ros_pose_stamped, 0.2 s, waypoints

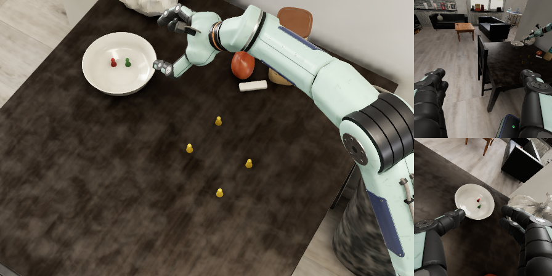R 423 -901 927, 56 -52 -65, -41 -85 33, 74, tips 0 -49 176, 15 47 178, -15 47 178. L 471 78 1107, 47 -77 -43, -82 -56 10, 152, tips 0 92 177, 15 -91 178, -15 -91 178. Camera 536 -55 2062, -12 -46 -88, -97 23 1
right_pose: {position: {x: 0.4234, y: -0.9013, z: 0.9267}, orientation: {x: 0.897, y: -0.139, z: 0.348, w: 0.236}}
right_gripper: {position: 0.0740}
right_thumb: {thumb_x: 0.0000, thumb_y: -0.0491, thumb_z: 0.1763}
right_index: {index_x: 0.0152, index_y: 0.0474, index_z: 0.1782}
right_middle: {middle_x: -0.0152, middle_y: 0.0474, middle_z: 0.1781}
left_pose: {position: {x: 0.4708, y: 0.0776, z: 1.1066}, orientation: {x: 0.760, y: -0.372, z: 0.450, w: 0.285}}
left_gripper: {position: 0.1523}
left_thumb: {thumb_x: 0.0000, thumb_y: 0.0921, thumb_z: 0.1766}
left_index: {index_x: 0.0152, index_y: -0.0906, index_z: 0.1780}
left_middle: {middle_x: -0.0152, middle_y: -0.0906, middle_z: 0.1780}

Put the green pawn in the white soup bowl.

finished: true
